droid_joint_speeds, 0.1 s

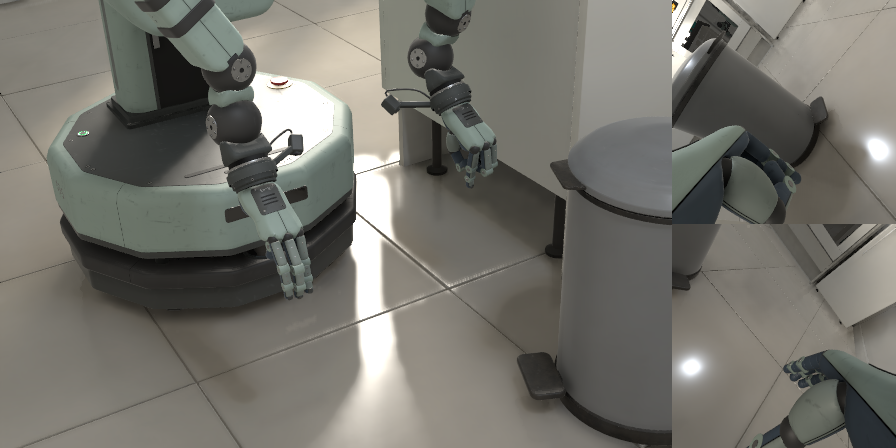R joints 110 0 30 105 34 30 8, 501 -81 246, 0 0 -100, 100 0 0, 81, tips 13 -10 103, 18 89 104, 3 90 105, -11 90 102. L joints 109 9 -16 127 -26 57 -22, 398 281 221, 6 3 -100, -99 -8 -6, 0, tips 18 -37 68, 15 -39 104, 5 -37 62, -9 -34 56. Torso joints 174. Camera 1497 -506 933, -77 39 -50, 48 88 -6

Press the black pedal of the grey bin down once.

[0.00, 0.00, 0.00, 0.00, 0.00, 0.01, 0.00, 0.00, 0.000, 0.000, 0.000, 0.000, 0.000, 0.000, 0.000, 0.000, 0.000, 0.000, 0.000, 0.000, -0.06, 0.11, 1.07, -0.40, 2.19, -0.07, 1.51, 1.00, 0.000, 0.000, 0.000, 0.003, 0.012, -0.004, 0.000, 0.000, 0.000, 0.000, 0.000, 0.000, 0.002]
